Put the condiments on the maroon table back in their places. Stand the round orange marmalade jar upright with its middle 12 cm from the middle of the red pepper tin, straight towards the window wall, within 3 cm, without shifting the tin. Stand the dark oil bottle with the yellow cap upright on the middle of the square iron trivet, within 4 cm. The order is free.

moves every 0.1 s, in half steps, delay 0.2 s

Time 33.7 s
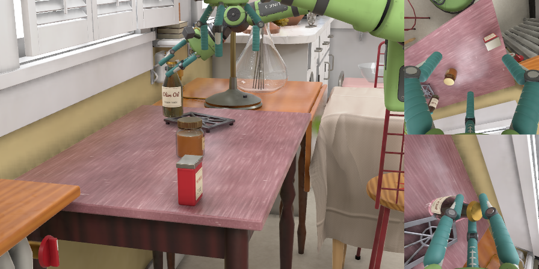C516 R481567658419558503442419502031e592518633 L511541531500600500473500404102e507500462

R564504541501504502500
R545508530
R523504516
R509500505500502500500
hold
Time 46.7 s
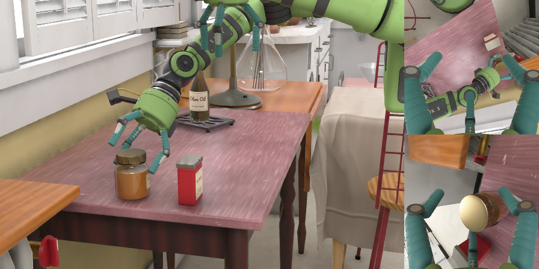C516 R464587526454567441452537579095e542517595 L511541530500600500473500404102e507500462

R530418535499498498507
R520436524
R512452516
R505474506
hold
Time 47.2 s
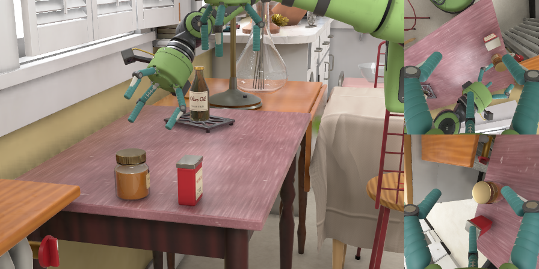C516 R470569534455567441451537579102e550503603 L512541530500600500473500404102e507500462

R500498500
hold
hold
hold
hold
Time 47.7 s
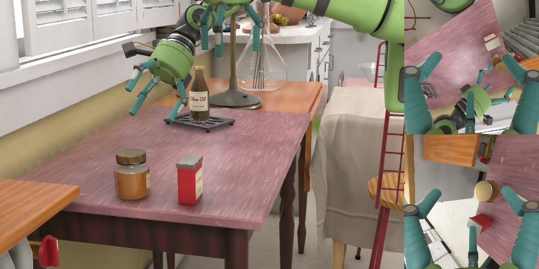C516 R471568535455567441451537579102e550503604 L512541530500600500473500404102e507500462

hold
hold
hold
hold
hold
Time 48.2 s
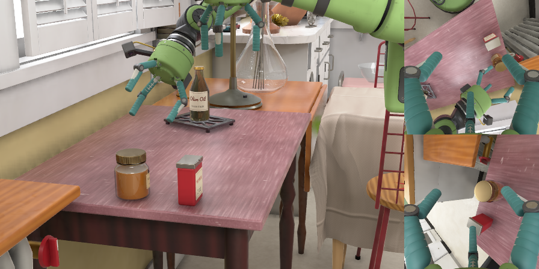C516 R471568535455567441451537579102e550503604 L512541530500600500473500404102e507500462

hold
hold
hold
hold
hold
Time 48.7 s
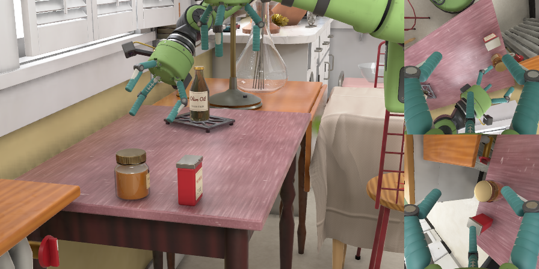C516 R471568535455567441451537579102e550503604 L512541530500600500473500404102e507500462

hold
hold
hold
hold
hold
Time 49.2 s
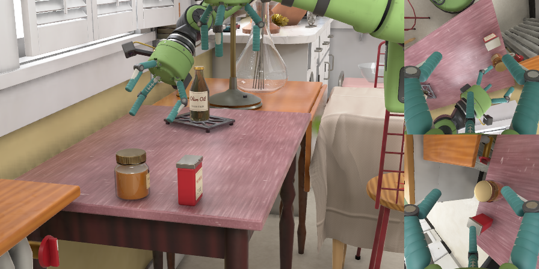C516 R471568535455567441451537579102e550503604 L512541530500600500473500404102e507500462

done
